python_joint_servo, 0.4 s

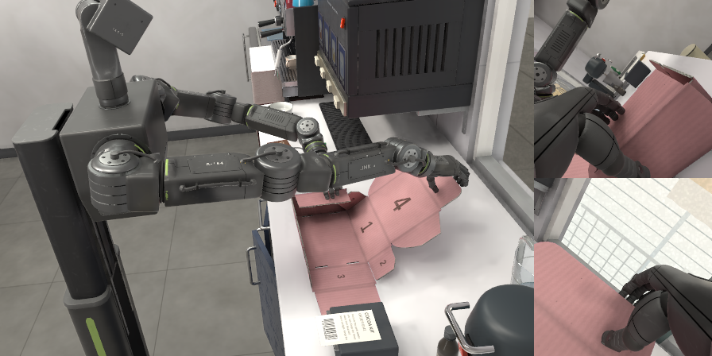R joints 81 -3 -83 18 70 -27 22, 798 -34 1043, 30 19 -93, 94 12 33, 44, tips 13 11 105, 18 67 105, 3 68 105, -10 68 102, -23 70 92. L joints 51 47 -66 85 129 -48 -87, 528 112 958, 16 -45 -88, -1 89 -46, 71, tips 12 2 104, 18 -81 105, 4 -81 106, -11 -82 102, -24 -82 89. Torso joints 798. Base. Camera 315 -1042 1725, 4 86 -51, 99 -10 -8
right.servo_j([1.412, -0.044, -1.445, 0.320, 1.220, -0.474, 0.376])
right.gripper.move(0.044)
right.move_thumb(0.013, 0.011, 0.105)
right.move_index(0.018, 0.067, 0.105)
right.move_middle(0.003, 0.068, 0.105)
right.move_ring(-0.010, 0.068, 0.102)
right.move_little(-0.023, 0.070, 0.092)
left.servo_j([0.895, 0.820, -1.150, 1.480, 2.245, -0.845, -1.513])
left.gripper.move(0.071)
left.move_thumb(0.012, 0.002, 0.104)
left.move_index(0.018, -0.081, 0.105)
left.move_middle(0.004, -0.081, 0.106)
left.move_ring(-0.011, -0.082, 0.102)
left.move_little(-0.024, -0.082, 0.089)
torso.move(0.798)
base.move(0.000, 0.000, 0.000)

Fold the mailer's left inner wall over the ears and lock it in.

right.servo_j([1.433, 0.127, -1.513, 0.686, 1.087, -0.586, 0.642])
right.move_thumb(0.013, 0.011, 0.104)
right.move_middle(0.003, 0.067, 0.105)
left.servo_j([0.895, 0.820, -1.151, 1.481, 2.242, -0.844, -1.512])
left.gripper.move(0.070)
left.move_thumb(0.012, 0.003, 0.104)
left.move_index(0.018, -0.078, 0.105)
